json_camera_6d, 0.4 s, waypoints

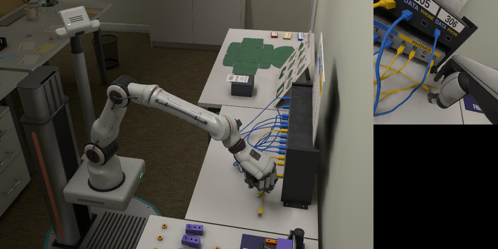R 275 233 1609, 8 81 58, 89 20 -40, 26, tips 21 33 176, 22 99 178, 9 62 105, -14 57 94, -31 56 85. Base. Camera 1144, -3 -83 -55
{"arm": {"position": [0.275, 0.233, 1.609], "rotation": [0.444, -0.553, 0.705, 0.892, 0.202, -0.405], "gripper": 0.026, "thumb": [0.021, 0.033, 0.176], "index": [0.022, 0.099, 0.178], "middle": [0.009, 0.062, 0.105], "ring": [-0.014, 0.057, 0.094], "little": [-0.031, 0.056, 0.085]}, "base": [0.000, 0.000, 0.000]}

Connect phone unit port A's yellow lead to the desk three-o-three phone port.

{"arm": {"position": [0.267, 0.250, 1.608], "rotation": [0.481, -0.540, 0.690, 0.873, 0.219, -0.437], "gripper": 0.002, "thumb": [0.021, 0.050, 0.177], "index": [0.023, 0.081, 0.178], "middle": [0.009, 0.062, 0.104], "ring": [-0.014, 0.057, 0.093], "little": [-0.030, 0.056, 0.084]}, "base": [0.000, 0.000, 0.000]}
